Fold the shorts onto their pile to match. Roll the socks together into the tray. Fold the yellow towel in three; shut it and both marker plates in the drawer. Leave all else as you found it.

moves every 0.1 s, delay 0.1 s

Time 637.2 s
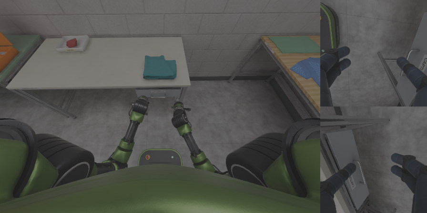C561 R532685349503586550494550414060t500461645i512538647m488538647e565651227 L471684347499599517494483598080t500550646i512452646m488453646e443653242 E500562

hold
hold
hold
hold
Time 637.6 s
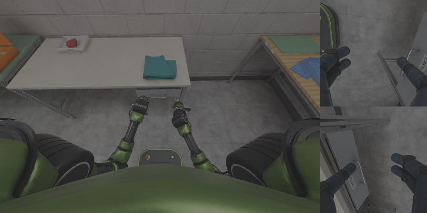C561 R532685349503586550494550414060t500461645i512538647m488538647e565651228 L471684347499599517494483598080t500550646i512452646m488453646e443653242 E500562

hold
hold
hold
hold
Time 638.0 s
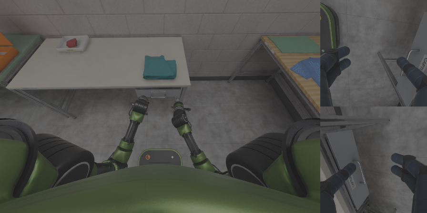C561 R532685349503586550494550414060t500461645i512538647m488538647e565651228 L471684347499599517494483598080t500550646i512452646m488453646e443653242 E500562

done
